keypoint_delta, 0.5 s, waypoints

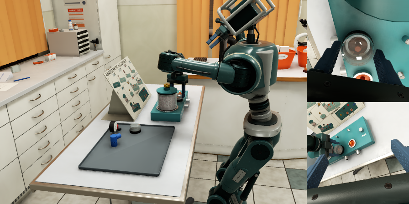R 332 326 1811, -74 67 -4, 31 39 87, 110. L 117 568 1602, 0 100 -1, -84 1 54, 59. Base. Camera 659, -1 35 93, 100 4 0

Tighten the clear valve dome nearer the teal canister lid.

R500500500 L500500500521500501479500498 B500500500
